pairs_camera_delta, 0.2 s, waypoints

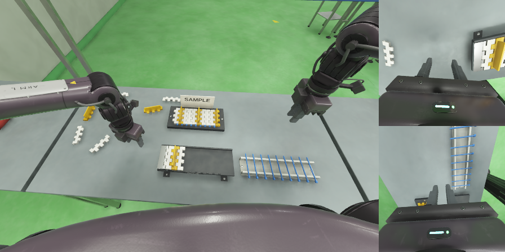R 366 -35 530, 0 57 82, -9 82 -57, 19. L -228 66 627, 0 57 82, 93 30 -21, 50. Base. Camera 665, 0 -56 -83

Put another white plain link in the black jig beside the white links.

R: position x=+0 y=+0 z=+0 rotation rx=+0.0 ry=+0.0 rz=+0.0 | L: position x=-50 y=-4 z=+16 rotation rx=-0.1 ry=-9.9 rz=-14.4 | base forward=+0 left=+0 turn_left=+0.0
